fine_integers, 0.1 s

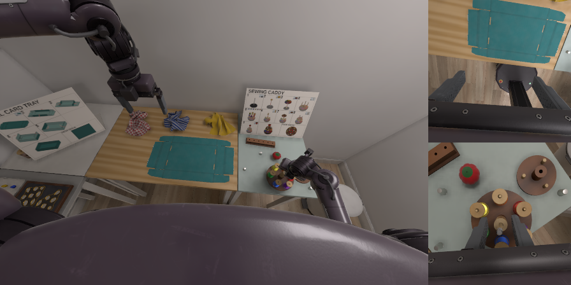R 396 -355 128, 29 -19 -94, -56 -83 0, 38. L 462 249 463, 0 0 -100, 0 -100 0, 110. Base. Camera 122 3 821, 52 3 -85, 5 -100 0
39609,-35505,12841,28679,-8765,5085,3787,46170,24903,46321,31412,10,-35,11000,0,0,0

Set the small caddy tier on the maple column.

41385,-36994,13088,28469,-9245,5035,4187,46209,24933,46300,31407,9,-44,11000,2,-12,3
